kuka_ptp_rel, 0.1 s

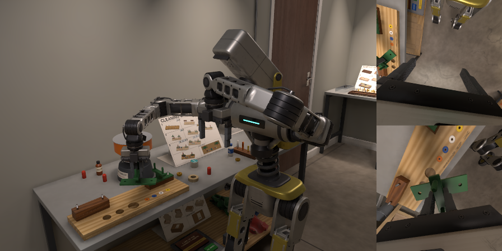R joints 80 69 -83 105 86 -89 -12, 421 -341 194, 0 0 -100, -74 67 0, 21. L joints 116 8 -79 106 -61 96 -79, 278 -37 392, 0 0 -100, 0 100 0, 110. Torso joints 475. Base. Camera 1007 650 773, -63 -71 -31, -74 67 -3

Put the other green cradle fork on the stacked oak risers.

R: PTP_REL {A1 0.02, A2 0.09, A3 0.02, A4 0.17, A5 0.00, A6 -0.02, A7 0.08}
R: GRIP(0.4)
L: PTP_REL {A1 0.05, A2 0.02, A3 0.05, A4 0.12, A5 0.04, A6 -0.02, A7 0.11}
SET_base({forward 16.8, left 0.1, turn_left 0.06})
